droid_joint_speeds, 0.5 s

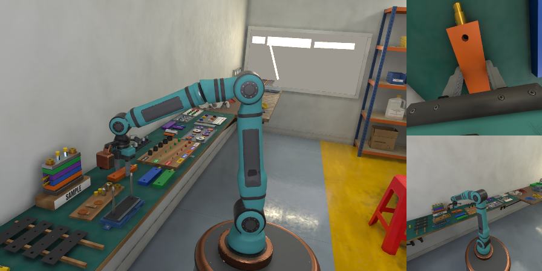R joints 8 2 113 0 65 -67, 639 -78 814, 0 0 -100, -86 51 0, 44. Base. Camera 435 1218 1442, -11 -94 -32, -99 9 6

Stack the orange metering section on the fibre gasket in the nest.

[-0.02, -0.05, -0.10, 0.00, 0.15, 0.02, 0.69, 0.000, 0.000, 0.000]
